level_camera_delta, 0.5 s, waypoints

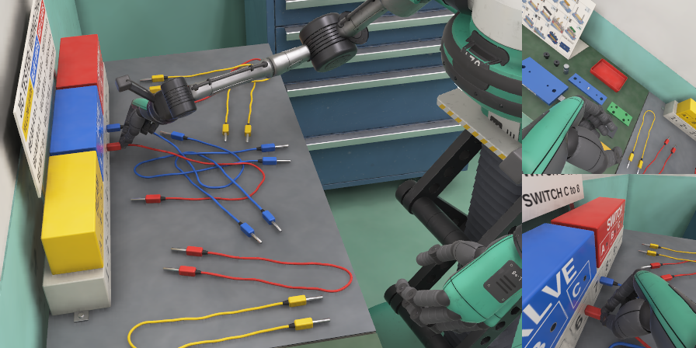R -318 887 1237, -55 83 -10, -18 0 98, 0, tips 13 40 124, 17 50 125, 6 44 67, -10 42 59, -22 40 54. L 160 620 582, -47 56 68, 57 -40 72, 25, tips 15 -26 124, 21 -67 126, 4 -67 125, -12 -68 122, -27 -69 109. Base. Camera 939, -2 62 78, 100 3 0

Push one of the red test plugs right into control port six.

R510496503500499500514t502487500i498519500m500499508r500497506l500499506 L497501500500500500501m500500500r500500500l500500500 B500500501
